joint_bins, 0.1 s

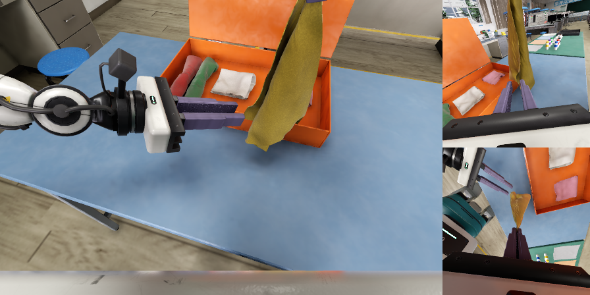R joints 144 0 -133 58 -29 115 -11, 420 -112 375, -23 -26 -94, 75 -67 0, 2. L joints 116 46 -133 130 -46 -11 -42, 422 -23 174, 33 -87 -36, -94 -35 -1, 22. Torso joints 302. Base. Head 0 55. Camera 142 0 460, 57 0 -82, 0 -100 0

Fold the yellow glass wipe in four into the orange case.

128 128 128 128 128 128 128 0 127 125 129 126 129 126 128 44 128 128 128 128 128 128
